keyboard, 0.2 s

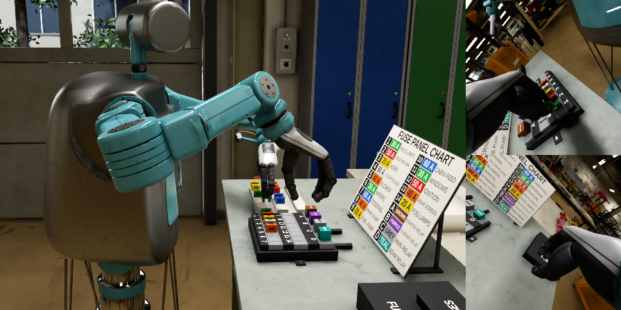R 144 313 967, 0 100 0, 100 0 7, 27, tips 15 26 124, 21 68 126, 4 68 125. L 97 450 1406, 1 99 -12, -6 12 99, 4, tips 15 -38 124, 21 -57 125, 4 -57 125. Base. Camera 559, 0 24 97, 100 -1 0

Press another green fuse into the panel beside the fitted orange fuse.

L> d2 s47 i1 x4
